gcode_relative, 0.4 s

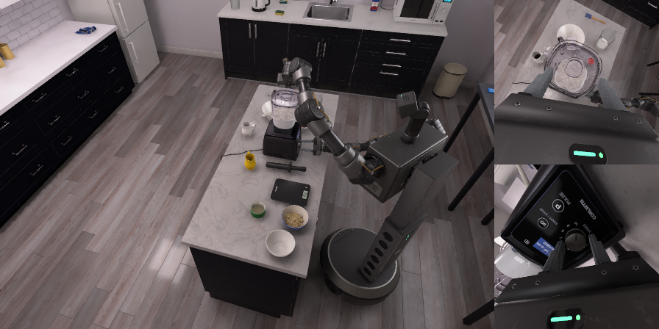R 612 115 90, 76 63 -15, -41 30 -86, 46. L 687 215 549, 51 -39 -77, -61 -79 0, 85. Base. Camera -440 1188 1490, 58 -35 -73, -55 -83 -4

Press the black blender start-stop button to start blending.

T1 G91 G1 X14.7 Y-28.5 Z10.7 A-13.2 B-2.2 C3.3 S0.0
